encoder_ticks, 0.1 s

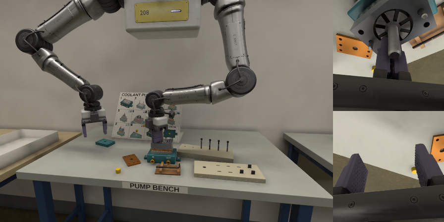R joints 18 62 -98 118 12 -56 52, 119 -301 990, 0 0 -100, -57 82 0, 72. L joints 16 14 -98 99 14 -83 50, 109 -23 966, 0 0 -100, 73 69 0, 3. Torso joints 707. Base. Camera 817 111 1240, -97 -13 -21, -13 99 -1
2251,2756,929,3393,2189,1415,2641,72,2226,2208,934,3176,2205,1099,2613,3,707,0,0,2048

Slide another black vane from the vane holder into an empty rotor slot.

2251,2756,929,3393,2189,1415,2641,72,2224,2206,934,3164,2203,1109,2611,0,708,0,0,2048
